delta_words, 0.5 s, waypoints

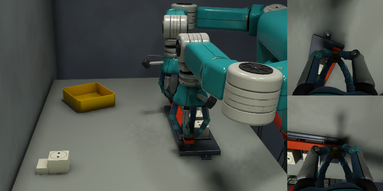R 93 451 1252, 0 100 0, 53 0 85, 22, tips 0 -17 123, 18 0 122, 0 18 122, -18 0 122. L 114 449 985, -1 100 0, -33 0 -94, 22, tips 0 18 122, 18 0 123, 0 -18 123, -18 0 123. Base. Camera 508, 0 34 94, 100 0 0

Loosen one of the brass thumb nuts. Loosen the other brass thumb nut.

R up 1 ccw 17 close 15t500527481i464500473m500464473r535500473 L up 1 ccw 17 close 15t500476483i462500471m500538470r538500470 B500500500
